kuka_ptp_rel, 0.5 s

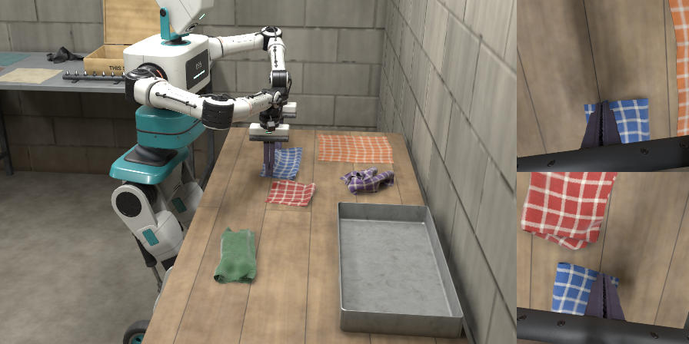R joints 86 24 -96 103 85 -83 -21, 414 -59 18, 0 0 -100, -98 -18 0, 2. L joints 97 46 -110 119 87 -75 -7, 383 180 18, 0 0 -100, 98 18 0, 3. Torso joints 333. Base. Camera 914 -1910 876, -25 88 -41, 96 28 0

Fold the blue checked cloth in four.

R: PTP_REL {A1 0.28, A2 -1.43, A3 1.29, A4 -4.64, A5 4.75, A6 -2.58, A7 -3.70}
R: GRIP(3.6)
L: PTP_REL {A1 0.12, A2 -0.61, A3 1.41, A4 -4.00, A5 5.85, A6 -1.93, A7 -4.56}
L: GRIP(0.0)
